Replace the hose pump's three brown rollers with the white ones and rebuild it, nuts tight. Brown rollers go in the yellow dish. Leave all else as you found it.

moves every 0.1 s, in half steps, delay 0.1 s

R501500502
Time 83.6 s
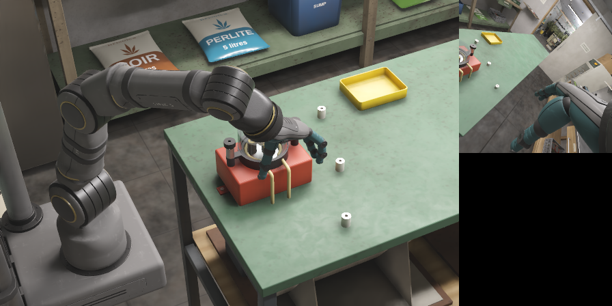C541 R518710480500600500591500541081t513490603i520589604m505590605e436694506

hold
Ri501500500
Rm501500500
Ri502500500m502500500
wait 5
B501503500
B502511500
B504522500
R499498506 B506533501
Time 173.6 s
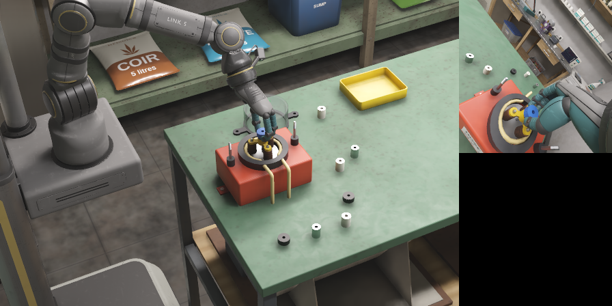C541 R508764568500600500555500416017t512525604i520554605m505554605e417694586

R500500500500458500500
R500498500500442500500
R501500502500434500500
R501500502500432500500
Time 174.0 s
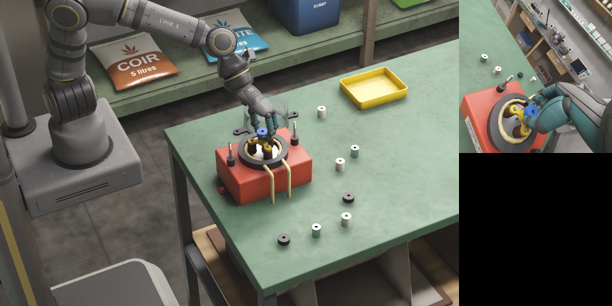C541 R508764568499600501575501434016t516525604i520555605m504552605e412692589

R502500503499430498500t499524490i498486495m500489495
R504500502499430498500e486500488
R504500502499430498500t494523490i497484495
R504498502499430498500
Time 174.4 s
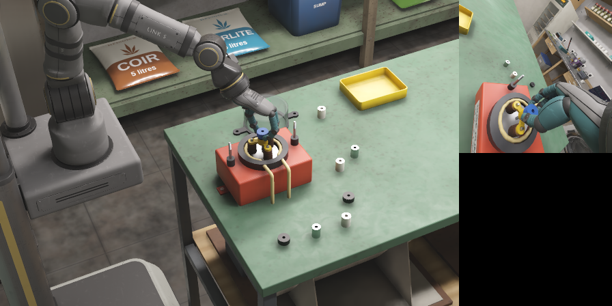C541 R508764567499600500596501471014t521527603i520555605m503551604e410692589

R504498502500434500500
R502498503500452500500t490522491
hold
R500498500t488522490i499487495m501489495
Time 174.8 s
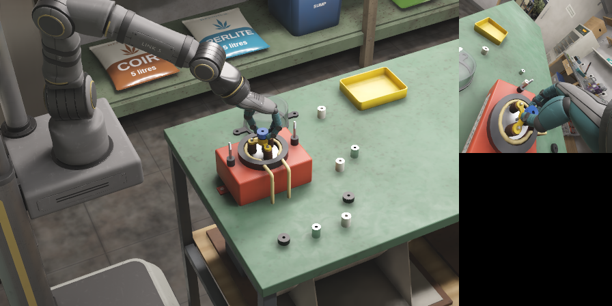C541 R508764568500600500600500494014t521527603i519554605m503552604e409693581

hold
hold
R500498500500494500500t486522490
R500500500500474500500
R500500500500452500500
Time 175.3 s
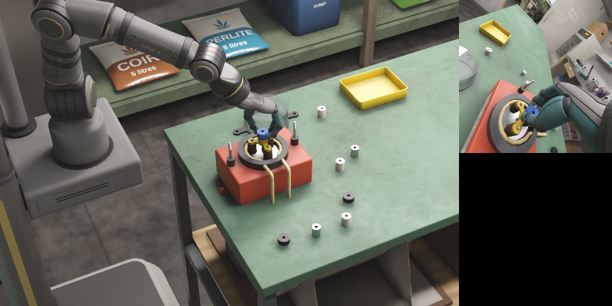C541 R508764568500600500600500497014t520527603i519553605m503552605e409694579

R500500497500434500500t486523489m502487494e495544392
R502498496502430499500
R502500493502448499500t493524490i499491497
hold
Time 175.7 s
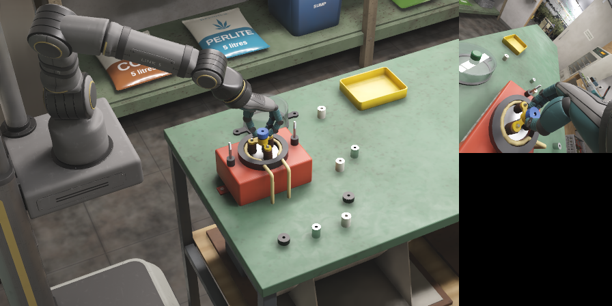C541 R508764569500600500595500532015t506525603i520549604m508555605e408701564

R504500492500488500500t502524491i499495498m497486494
hold
Rt505524491m497485494
hold
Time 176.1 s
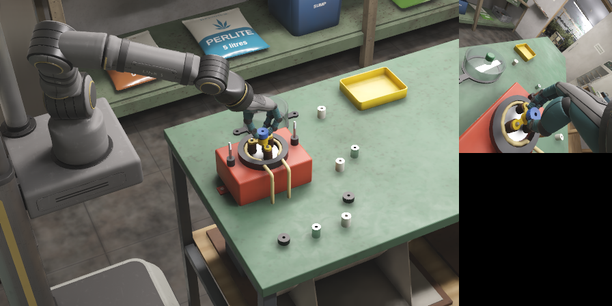C541 R508764569500600500593500538015t505525603i520549604m506556605e408702562

R503500498t505524491m499484493
hold
hold
Rt505525490
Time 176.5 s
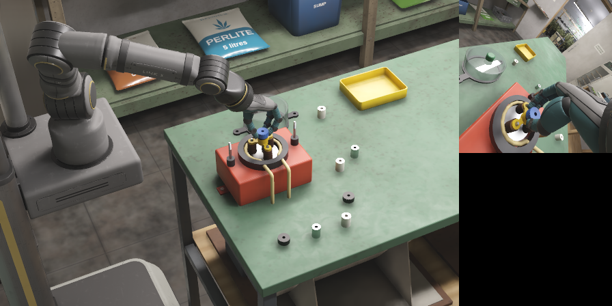C541 R508764569500600500593500538015t507525603i520549604m507556605e408702562

R502500499500500500500
hold
Rt506525490
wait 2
Rt507525490m498483492
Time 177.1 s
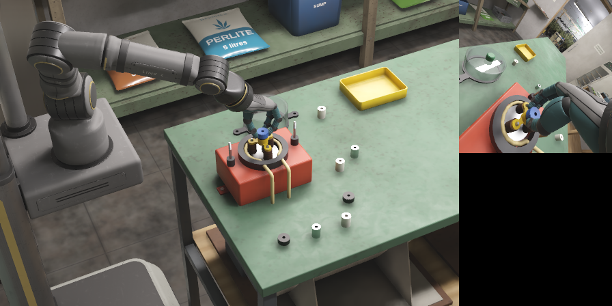C541 R508764569500600500593500538015t508525603i520550604m507556605e408702562

hold
hold
R501500502t505521493m497486495
Rt501508498i499498499m499495498
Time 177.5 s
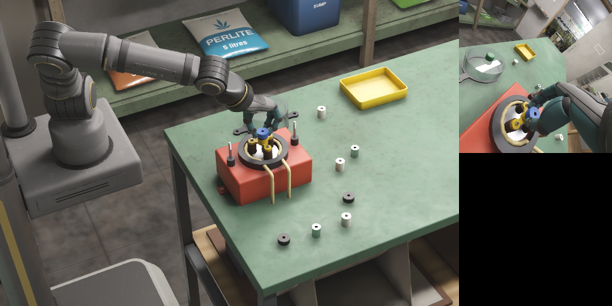C541 R508764569500600500593500538016t510525604i520550604m507555605e408702562

Rt499500500i500501500m501500500
Rt499499500i500501500m501501500
Rt500499500i500502500m501502500
Rt500498500i500502500m500502500
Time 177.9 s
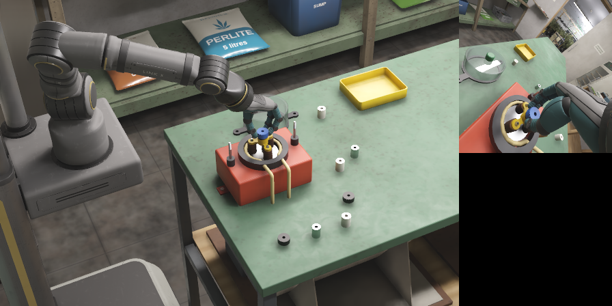C541 R508764569500600500593500538020t509522604i520552604m507558606e408702562

Rt500495499i500506500m500505499
Rt502495500i500507501m499504500
Ri500506501m499502500
Rt502499501m499500500
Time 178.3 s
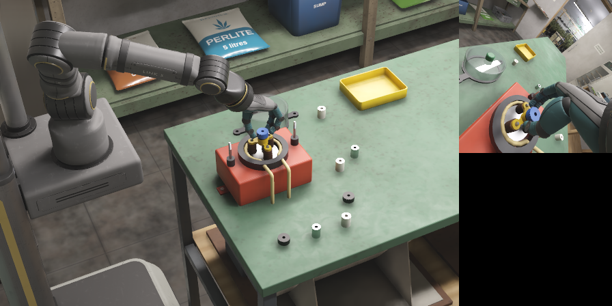C541 R508764569500600500593500538031t511517604i520560605m506562605e408702562

Rt502500501i500502500m499499500
R502498496
R504498492500504500500t501500500
R505498494500534500500
R505500496498570501500
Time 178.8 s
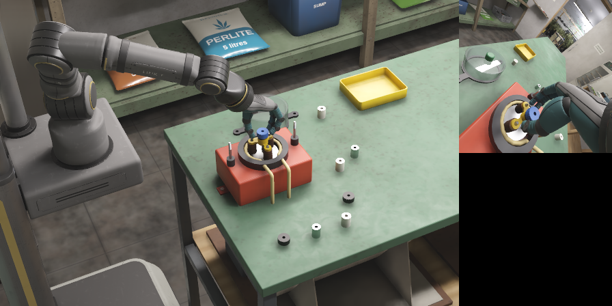C541 R508764568500600501594500534031t512518604i520561605m506561605e408701563

R503502500498598501500
R501502502498612501500
R500500500500616500500
R500494500499616498500
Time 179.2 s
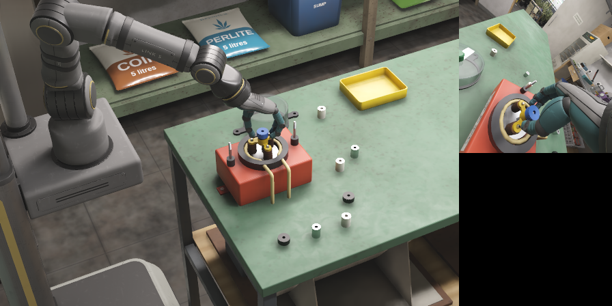C541 R508765568498600500599502486031t512518604i520561605m506561605e410693585

R502492499499616496500
R503492498498616497500
R505494496496592495500
hold
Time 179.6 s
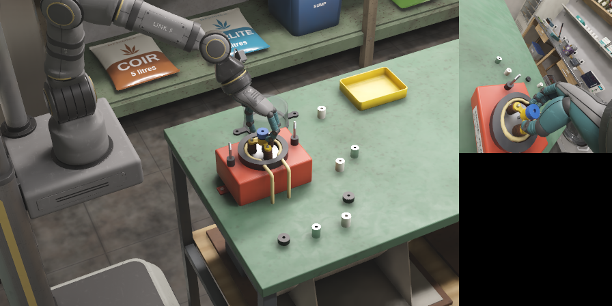C541 R508764568499600501567502426031t512518604i520561605m506561605e414693588

R503498498496526498500
Rt500501500i500499500m500498500
Rt500505500i500496500m500495500
hold
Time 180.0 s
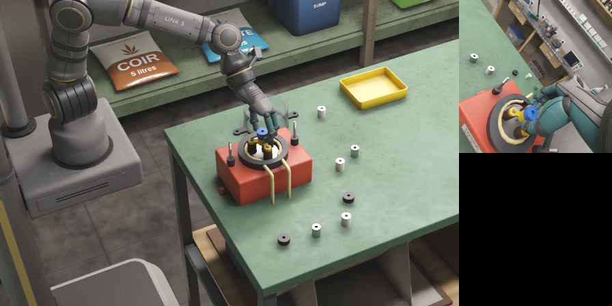C541 R508763568500600500559500419030t513518604i520560605m506560605e416693588

Rt500504500i500496500m500495500
Rt500504500i500496500m500495500
Rt500499500i500496500m500497500
Ri500498500m499500500
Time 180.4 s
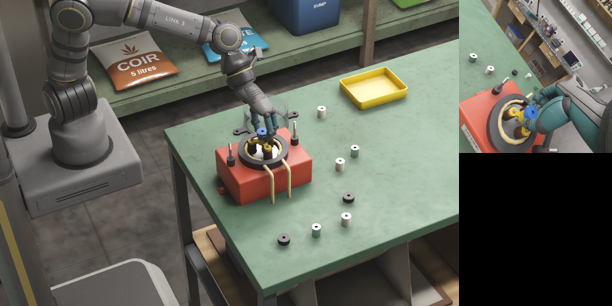C541 R508763568500600500558500419022t512521605i521555605m506555606e416693587

Rt501509498i499497499m499495498
Rt502519495i498493498m499491496
Rt502519494i498492497m500490496
Rt502518494i499491497m500490496
hold
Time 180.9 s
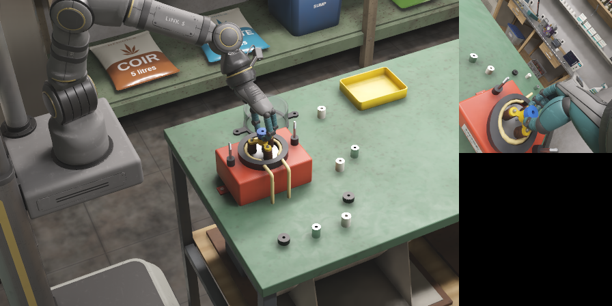C541 R508764568500600500559500419017t513524604i520554605m505554605e416693587

hold
R500500500500486500500
R500500500500470500500
R500500500500456500500
R503500500500450500500
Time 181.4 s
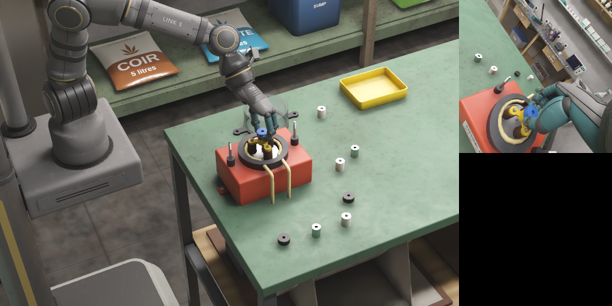C541 R508764568500600500568500427017t514524604i521554605m505554605e414693589

R503500500500448500500
R503500500500448500500
R503500500502448499500t499517494
R501500502500448500500
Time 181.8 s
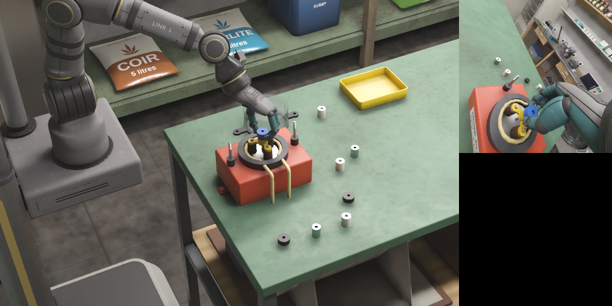C541 R508764568500600500588500452017t513524604i520554605m505554605e411692591

R501500502500446500500
R501500502500446500500
R503500500500446500500e495504468
R502500499500446500500t501518494m500489496
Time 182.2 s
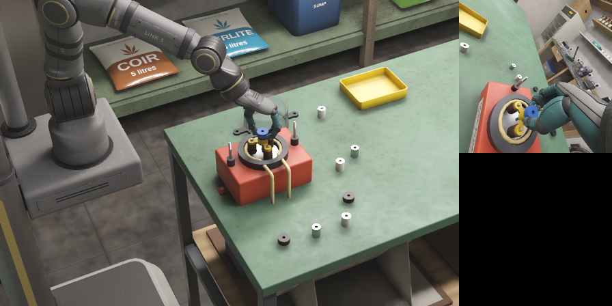C541 R508764568500600500597500476017t512524604i520554605m505554605e410692589

R500500500500446500500t501519494
R500498500500446500500t501520493i498491497
R501500502500446500500t501521492i498490497m499488495
R501500502500446500500
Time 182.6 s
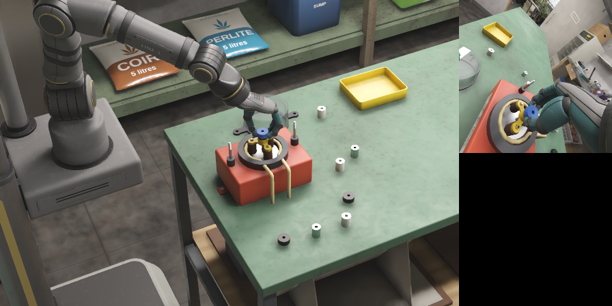C541 R508764568499600500600501506017t512524604i520554605m506554605e410694580

R500500500500446500500t502523492
R500500500500448500500e501532420
R500500500502460499500
hold
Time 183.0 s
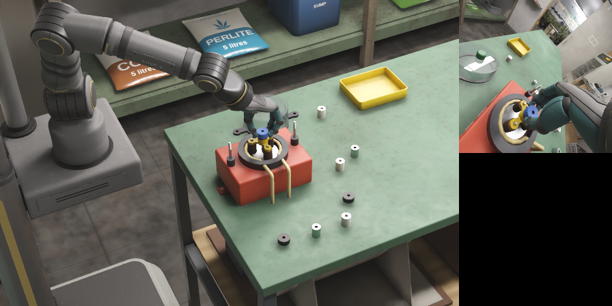C541 R508763568500600500594500535017t513525604i520554605m505554605e410698568

hold
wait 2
Rt500519493i498491497m500489495
Rt500508498i499496499m500495498
Rt500499500i500501500m500501500
